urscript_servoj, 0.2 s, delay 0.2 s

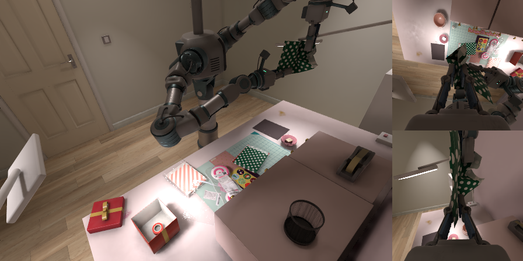R joints 38 67 -34 139 -130 18 -149, 447 -124 506, 62 78 3, 78 -62 -1, 2. L joints 126 -11 -101 39 -54 106 37, 504 -85 593, 0 0 -100, -26 -97 0, 12. Torso joints 439. Base. Camera 529 -957 817, -44 67 -60, 87 49 -9
servoj([0.6607, 1.1672, -0.5952, 2.4177, -2.2766, 0.3097, -2.6075]) # right
rq_move(250) # right
servoj([2.2056, -0.1888, -1.7598, 0.6791, -0.9415, 1.8519, 0.6428]) # left
rq_move(224) # left
set_torso([0.439])
set_base([0.000, 0.000, 0.0000])

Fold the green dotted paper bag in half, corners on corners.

rq_move(241) # right
servoj([2.2050, -0.1904, -1.7601, 0.6764, -0.9415, 1.8546, 0.6417]) # left
rq_move(240) # left
